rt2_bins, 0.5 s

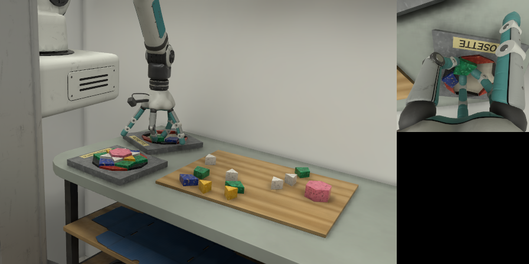R 667 82 41, 0 -1 -100, 98 19 0, 31, tips 0 -23 146, 100 -32 140, 16 21 147, -13 18 146, -89 -29 145. Base. Camera -445 -509 416, 89 36 -27, 39 -92 7

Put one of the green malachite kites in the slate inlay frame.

0 128 128 127 128 128 128 194 128 122 129 128 128 128 131 134 129 125 132 128 128 128 128 128 128 128
